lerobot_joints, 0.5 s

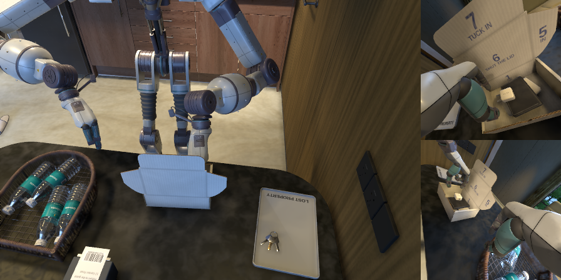R joints 60 61 -73 129 31 -47 43, 546 -123 176, 14 10 -99, 80 58 17, 11, tips 21 36 153, 23 80 155, 8 54 93. L joints 24 38 -24 118 15 -80 43, 604 244 105, -1 0 -100, -99 -14 1, 36, tips 21 -19 153, 21 -97 154, 9 -54 92. Torso joints 538. Base. Camera 1261 335 910, -72 -5 -70, -7 100 0
{"right_j1.pos": 60.0, "right_j2.pos": 61.2, "right_j3.pos": -73.0, "right_j4.pos": 128.7, "right_j5.pos": 30.8, "right_j6.pos": -46.9, "right_j7.pos": 42.5, "right_grip.pos": 9, "right_thumb_x.pos": 21.1, "right_thumb_y.pos": 36.0, "right_thumb_z.pos": 153.4, "right_index_x.pos": 23.3, "right_index_y.pos": 79.6, "right_index_z.pos": 154.7, "right_middle_x.pos": 8.5, "right_middle_y.pos": 54.3, "right_middle_z.pos": 92.9, "left_j1.pos": 23.9, "left_j2.pos": 37.6, "left_j3.pos": -24.3, "left_j4.pos": 118.2, "left_j5.pos": 15.3, "left_j6.pos": -80.0, "left_j7.pos": 43.3, "left_grip.pos": 31, "left_thumb_x.pos": 20.8, "left_thumb_y.pos": -18.8, "left_thumb_z.pos": 153.1, "left_index_x.pos": 21.3, "left_index_y.pos": -97.3, "left_index_z.pos": 154.5, "left_middle_x.pos": 8.8, "left_middle_y.pos": -54.0, "left_middle_z.pos": 92.4, "t1.pos": 538.0, "forward.pos": 0.0, "left.pos": 0.0, "turn_left.pos": 0.0}

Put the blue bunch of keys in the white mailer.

{"right_j1.pos": 60.1, "right_j2.pos": 61.2, "right_j3.pos": -72.9, "right_j4.pos": 128.8, "right_j5.pos": 30.8, "right_j6.pos": -47.1, "right_j7.pos": 42.5, "right_grip.pos": 9, "right_thumb_x.pos": 21.4, "right_thumb_y.pos": 35.5, "right_thumb_z.pos": 153.2, "right_index_x.pos": 23.1, "right_index_y.pos": 80.6, "right_index_z.pos": 155.0, "right_middle_x.pos": 8.4, "right_middle_y.pos": 54.2, "right_middle_z.pos": 93.3, "left_j1.pos": 18.7, "left_j2.pos": 40.1, "left_j3.pos": -14.9, "left_j4.pos": 116.3, "left_j5.pos": 11.3, "left_j6.pos": -84.2, "left_j7.pos": 53.9, "left_grip.pos": 31, "left_thumb_x.pos": 20.9, "left_thumb_y.pos": -18.1, "left_thumb_z.pos": 153.1, "left_index_x.pos": 21.3, "left_index_y.pos": -97.7, "left_index_z.pos": 154.4, "left_middle_x.pos": 8.8, "left_middle_y.pos": -53.6, "left_middle_z.pos": 92.3, "t1.pos": 537.8, "forward.pos": 0.0, "left.pos": 0.0, "turn_left.pos": 0.0}
